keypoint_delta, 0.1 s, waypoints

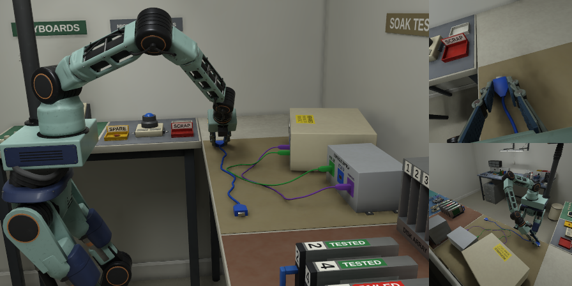R 6 456 1568, -6 68 73, 100 0 8, 31. Camera 481, -1 28 96, 100 3 0

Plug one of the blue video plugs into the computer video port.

R497456488566499506507499492
